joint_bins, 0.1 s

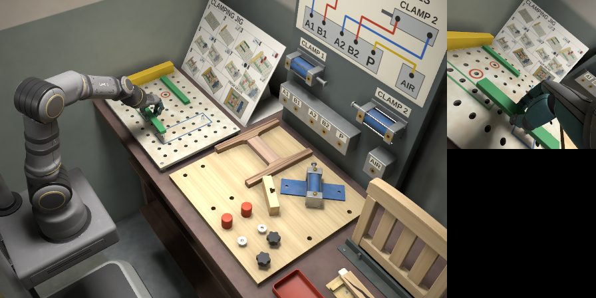R joints 12 6 40 122 -37 20 61, 453 193 98, -1 17 -99, 100 1 -1, 16, tips 12 23 105, 13 52 106, 3 52 105. Torso joints 441. Base. Camera 10 -872 1078, 40 58 -71, 82 -57 0

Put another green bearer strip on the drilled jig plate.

119 142 134 114 110 142 147 4 128 128 128 128 128 128 128 128 128 128 128 128 128
